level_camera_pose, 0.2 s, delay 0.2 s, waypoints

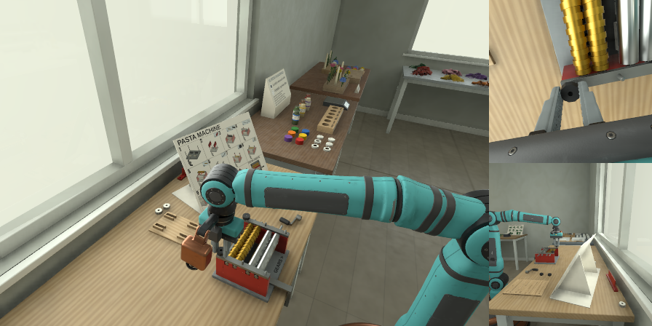R -30 622 540, 1 100 0, 90 0 -43, 23. Base. Camera 740, 3 53 85, 100 -6 0
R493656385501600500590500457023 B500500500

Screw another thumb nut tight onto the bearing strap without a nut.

R493656385500600500590500457000
